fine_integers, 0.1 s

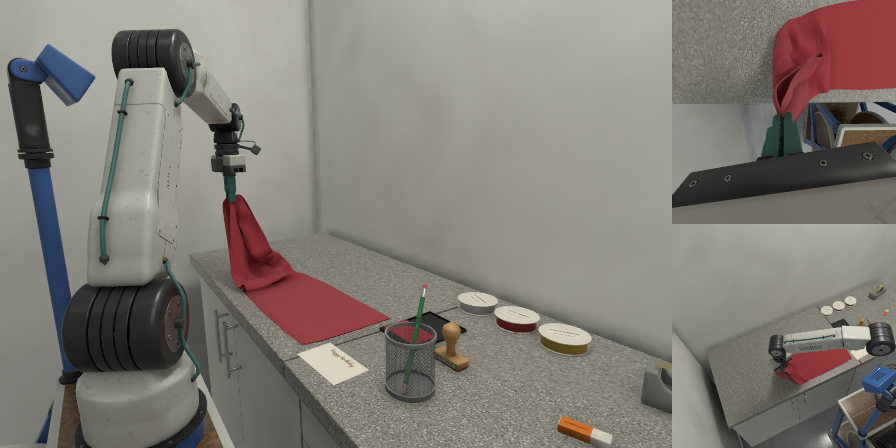R 541 509 249, 0 0 -100, 22 -98 0, 3. Camera 222 -655 402, 49 85 -20, 86 -50 -3
54149,50946,24861,-31216,-3402,-29,281

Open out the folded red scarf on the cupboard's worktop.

53927,54407,21489,-31034,-4217,4,417
